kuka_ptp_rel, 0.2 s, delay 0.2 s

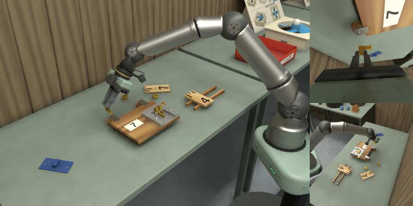R joints 33 38 19 78 17 40 128, 721 -170 935, 54 20 -82, -36 93 -1, 13. Torso joints 395. Base. Camera 763 920 1641, -17 -82 -55, -98 21 0

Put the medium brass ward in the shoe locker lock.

PTP_REL {A1 6.20, A2 -5.22, A3 3.28, A4 8.53, A5 4.02, A6 0.14, A7 -8.45}
GRIP(0.0)
